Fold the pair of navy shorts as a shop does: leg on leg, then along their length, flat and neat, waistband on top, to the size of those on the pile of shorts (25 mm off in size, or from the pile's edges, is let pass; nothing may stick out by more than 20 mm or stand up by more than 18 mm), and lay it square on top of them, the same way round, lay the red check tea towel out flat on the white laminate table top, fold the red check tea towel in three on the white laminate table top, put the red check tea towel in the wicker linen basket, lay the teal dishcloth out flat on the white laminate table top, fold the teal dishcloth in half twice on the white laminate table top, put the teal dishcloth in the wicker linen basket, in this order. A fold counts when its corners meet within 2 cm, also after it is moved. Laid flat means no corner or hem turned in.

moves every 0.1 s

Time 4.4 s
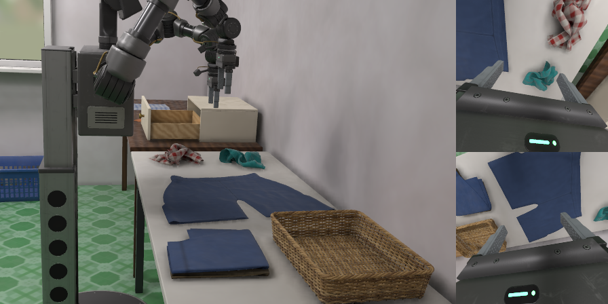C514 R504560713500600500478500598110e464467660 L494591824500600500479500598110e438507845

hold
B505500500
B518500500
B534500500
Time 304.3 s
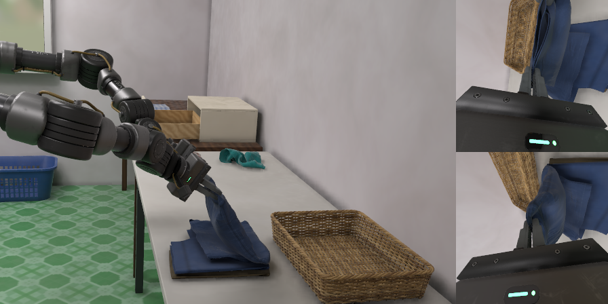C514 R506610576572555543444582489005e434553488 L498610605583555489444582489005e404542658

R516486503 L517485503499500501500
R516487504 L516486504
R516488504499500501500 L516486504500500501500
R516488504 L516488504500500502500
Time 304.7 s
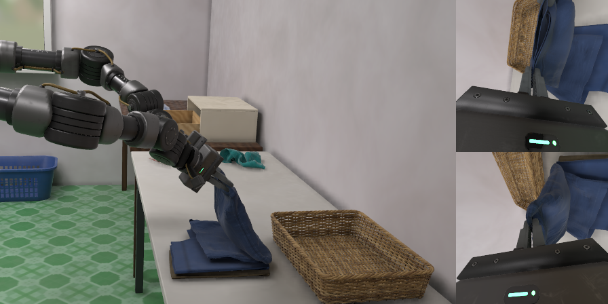C514 R513604578571556543443581488005e435549492 L505604607582556488443581489005e405539655

R515489503500500501500 L516489504
R515491503500500501500 L516491504500500501500
R514491504500500501500 L515491503
R514492503 L514491503500500501500
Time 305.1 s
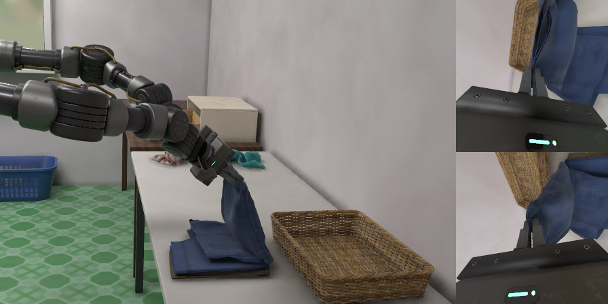C514 R519600579570557543441580488005e435547498 L512601608581558488441580489005e407538650

R513493503500500501500 L514492504
R512494503 L513494503
R510495503 L511495502499500501500
R509496502 L509495503
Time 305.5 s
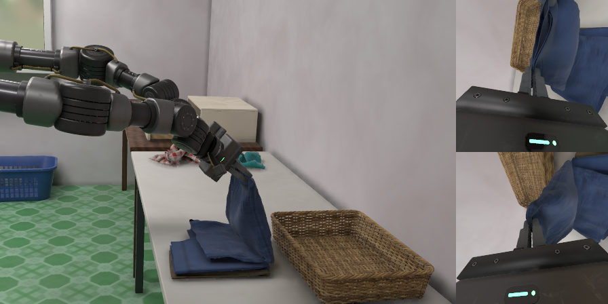C514 R524598580569558543441580488005e435545504 L517598609580559488440579488005e408538645

R508496502499500501500 L508496502
L505497501
hold
hold
hold
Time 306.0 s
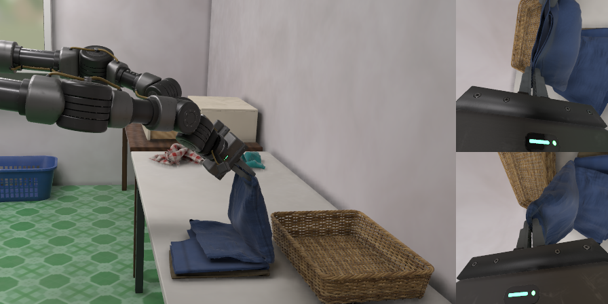C514 R526598581569559542440579487005e435544507 L519597610580559488440579488005e409538643

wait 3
L499500500
hold
hold
R500494500501500498500 L500494500501500498500
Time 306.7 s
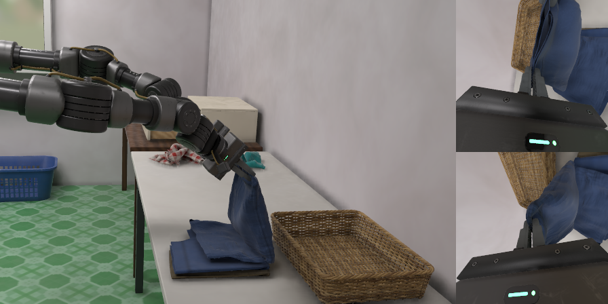C514 R526597581569559542440579487005e435544507 L519597610580559488440579488005e409538643

R500489500501500496500 L500489500501500496500
R499486500501500495500 L499486500501500496500
R499487499501500496500 L499487500501500496500
R500491499501500497500 L499491500
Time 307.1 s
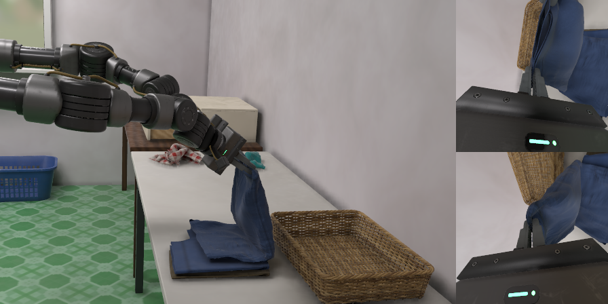C514 R526592581572554543445583489005e436543503 L519592610583554489445583489005e408535646

L499497499500500499500
hold
hold
hold
